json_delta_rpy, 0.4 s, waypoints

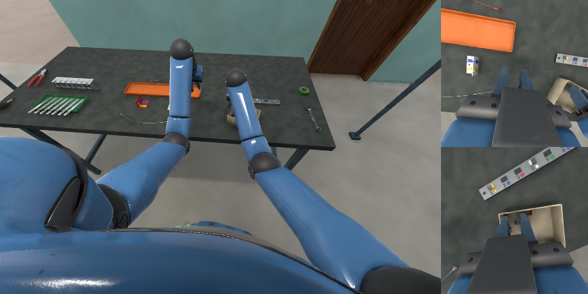R 700 71 74, 45 -7 -89, -16 -99 0, 26. L 704 292 141, 43 6 -90, 12 -99 0, 26. Camera 98 17 616, 53 13 -84, 24 -97 0

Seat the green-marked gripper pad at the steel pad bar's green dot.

{"right": {"position": {"x": -3.1, "y": -1.6, "z": -50.1}, "rotation": {"roll": -0.9, "pitch": -6.3, "yaw": 0.0}}, "left": {"position": {"x": 0.1, "y": -0.3, "z": 0.0}}}
